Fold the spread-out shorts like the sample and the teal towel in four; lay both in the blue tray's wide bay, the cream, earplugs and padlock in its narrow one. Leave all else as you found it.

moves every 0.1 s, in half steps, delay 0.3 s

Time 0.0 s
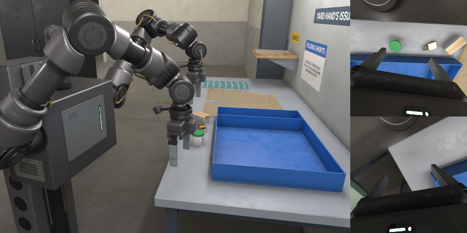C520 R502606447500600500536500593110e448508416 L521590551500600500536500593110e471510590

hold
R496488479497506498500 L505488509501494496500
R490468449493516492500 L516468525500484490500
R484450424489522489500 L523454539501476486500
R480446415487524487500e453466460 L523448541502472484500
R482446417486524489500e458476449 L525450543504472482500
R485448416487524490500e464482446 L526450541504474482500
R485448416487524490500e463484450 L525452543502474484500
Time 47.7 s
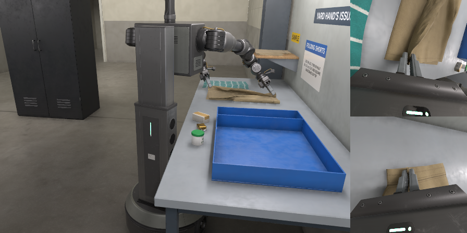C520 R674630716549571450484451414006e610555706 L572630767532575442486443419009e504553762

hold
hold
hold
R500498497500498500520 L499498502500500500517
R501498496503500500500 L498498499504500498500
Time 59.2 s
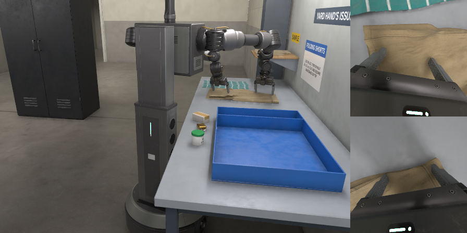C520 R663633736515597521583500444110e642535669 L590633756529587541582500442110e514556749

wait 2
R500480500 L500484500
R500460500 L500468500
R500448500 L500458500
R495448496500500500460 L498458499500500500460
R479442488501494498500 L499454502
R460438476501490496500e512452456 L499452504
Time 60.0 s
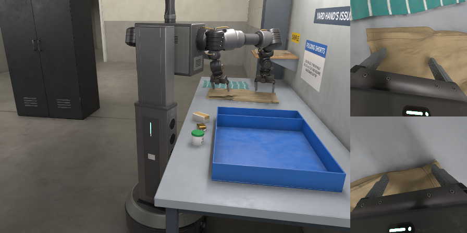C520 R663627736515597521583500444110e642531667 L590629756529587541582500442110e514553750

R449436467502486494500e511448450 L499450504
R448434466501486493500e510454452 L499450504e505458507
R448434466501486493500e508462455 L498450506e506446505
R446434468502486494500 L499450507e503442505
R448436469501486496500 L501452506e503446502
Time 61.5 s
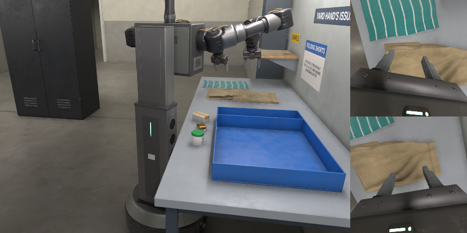C520 R632583716520593531595490470070e644505642 L589596759529587541582500442070e515521752

hold
hold
hold
R497498500
hold
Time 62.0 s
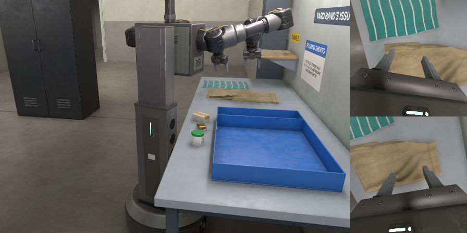C520 R632583716520593531595490469070e644506642 L589596760529587541582500442070e515521752

R497498500
hold
hold
L500500500
R499500502 L499500502
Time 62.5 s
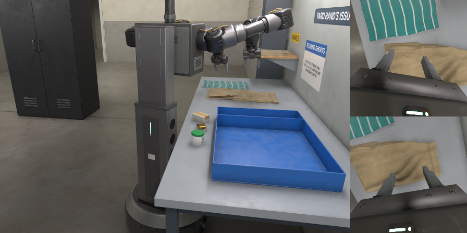C520 R632583716520593531595490469070e644505642 L589596760529587541582500442070e515521752

R498500503 B500500499
B500500498
R498500503 L496500502 B500500496
R499500504500498500500 L495500503 B500500495
R498498506 L495500503500498500500 B500500493
R495498509500498500500 L495500506 B500500492
R494498511500498500500 L491500508500498500500 B500500491
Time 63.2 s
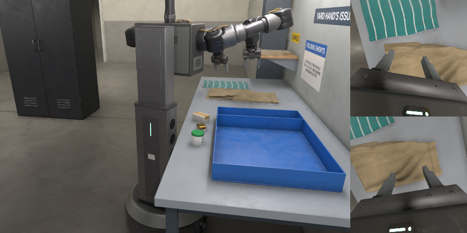C520 R632583716520593531594490469070e644505642 L590596759529587541581500442070e516521753

R493500515500496500500 L487498513500496500500 B500500490
R491500518 L484498513 B500500489
R489500520500496500500 L484500513500496500500 B500500488
R490500523500496500500 L483500515500496500500 B500500487
R489500524500494500500 L481500518500494500500 B500500486
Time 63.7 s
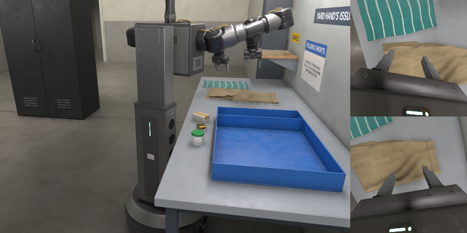C520 R633583714520593530594490468070e643505640 L591596758530587540581500441070e518521754

R487500526500494500500 L479500519500494500500 B500500485
R486500527500494500500 L478500518500494500500 B500500484
R486498530500494500500 L475500521500494500500 B500500483
R484498533500494500500 L474500523500494500500 B500500482
R483500535500494500500 L475500526500494500500 B500500480
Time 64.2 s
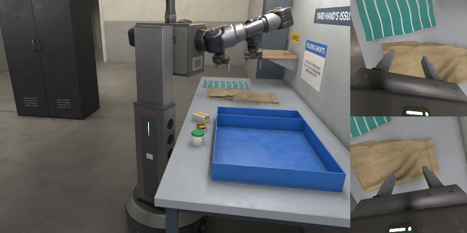C520 R634583713521593530594490468070e642504638 L592596757530587540580500440070e520521756

R481500536500492500500 L473500525500492500500 B500500480
R483500538502492501500 L470500528500492500500 B500500480
R482498542502492501500e491492537 L466500530500492500500 B500500479
R482500542500492500500 L468500531500492500500 B500500478
R480498545500492500500 L468498531500492500500 B500500477
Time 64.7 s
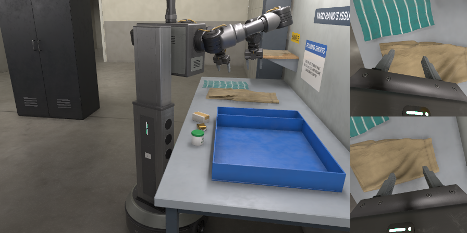C520 R634583711521593530594490467070e640503635 L593596756531586540580500439070e524521759

R480500545500492500500 L467500532502490501500 B500500476
R478500547500490500500 L464498533502490501500 B500500476
R478500547500490500500 L463500534500490500500e476486527 B500500476
R476498550501490498500 L461500536500490500500e475486529 B500500476
R475498551501490498500 L462500539500490500500e476486527 B500500475
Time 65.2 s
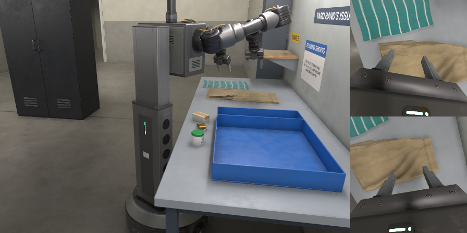C520 R635583710521593530593490465070e636502633 L594596755531586540579500439070e528520763

R477500551500490500500 L461500536499490502500e476488527 B500500475
R479500549500490500500 L461500536499490502500e477488525 B500500475
R479500552500490500500 L461500536500490500500e477488525 B500500474
R476500553500490500500 L460498537500490500500e477488525 B500500474
R476500553500490500500 L459498539500490500500e476488527 B500500474
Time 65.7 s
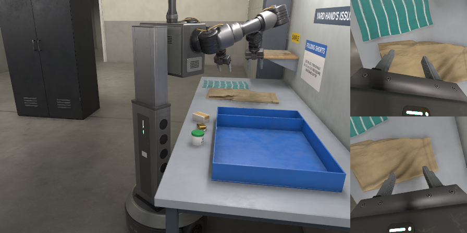C520 R635583710521593530593490465070e632502632 L595596755531587539579500438070e533517766

R475498554500488500500 L459500539500488500500e475490529 B500500474
R475498554502488501500 L462500539500488500500e475486526 B500500474
R475500554502490501500 L461500540500488500500e475486526 B500500474
R476500553500490500500 L460500537500490500500e475490529 B500500475
R477498555501490498500 L459500539500490500500e475490529 B500500475
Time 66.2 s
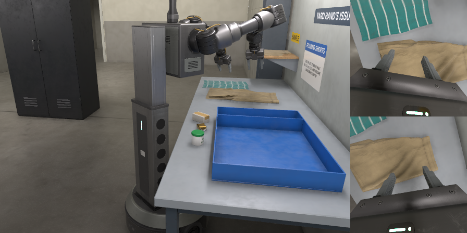C520 R635583709521593529593490465070e628502630 L595596754531586539579500438070e538514769

R477500555501488498500 L458500541499490502500e475488526 B500500475
R476500553500490500500 L460500537499490502500 B500500476
R477500551500490500500 L461498536502490501500 B500500476
R479500549500490500500 L461500536502490501500 B500500477
R479500549500490500500 L463500537500490500500e477488523 B500500477
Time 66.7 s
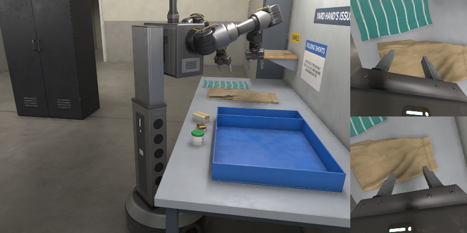C520 R635583709521593530593490465070e622502629 L595596754531587539578500438070e542511771

R479498549500490500500 L464500535500490500500 B500500478
R477500548500490500500 L464500535500490500500 B500500478
R478500547500490500500 L464500533500490500500 B500500479
R480500545501492498500 L467498532500490500500e479488519 B500500480
R480498545501492498500 L468498531500492500500 B500500481
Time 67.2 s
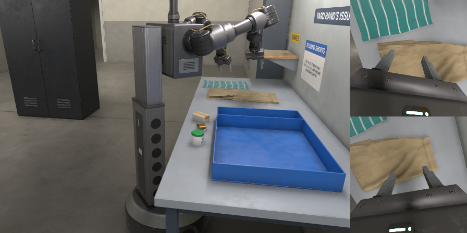C520 R635583709521593529593490465070e617503630 L595596755531586539578500438070e547509773

R482498542500492500500 L468500531500492500500 B500500482
R483500540500492500500 L468500528500492500500 B500500483
R482500539500492500500 L470500528500492500500 B500500483
R483500538500492500500 L473500527502492501500e484488513 B500500484
R484500533502492501500 L475500526502492501500 B500500485
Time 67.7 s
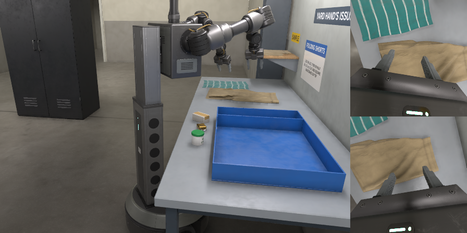C520 R635583710521593530593490465070e612504631 L594596755531586539579500438070e550508775

R485500532502494501500 L475498521500494500500 B500500487
R486498530500494500500 L475500521499494502500 B500500488
R486500530500494500500 L477500523500494500500 B500500489
R489500527500494500500 L480500522500494500500 B500500490
R489500524 L482500516500496500500 B500500491
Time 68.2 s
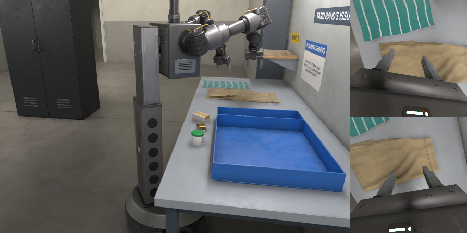C520 R634583711520593530594490466070e608505631 L594596756531586540579500439070e553506776

R491500521501496498500 L484500513500496500500e490494510 B500500492
R491500518 L486500512500496500500e492494507 B500500493
R493500515500496500500 L489498511500496500500e492494507 B500500495
R493498515 L489500511e492496507 B500500496
R494500513500498500500 L490500510500498500500 B500500497
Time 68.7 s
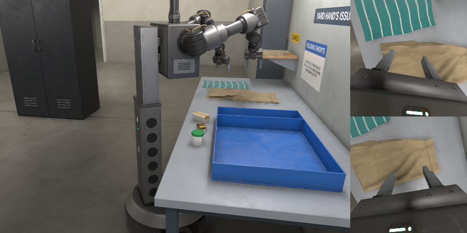C520 R634583713521593531594490467070e606505633 L593596757530586540580500440070e554505777

R494500511500498500500 L492500507500498500500
R497500508500498500500 L493498505
L495498503500498500500
R498500503
L499500502
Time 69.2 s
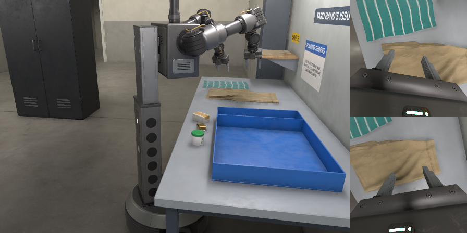C520 R633583714520593531594490468070e604506634 L591596758530587540580500441070e554505778

hold
hold
hold
R481530495495498503500 L522520497492492504500e506500492
R463560489492496507500 L545540495484484508500e515520491
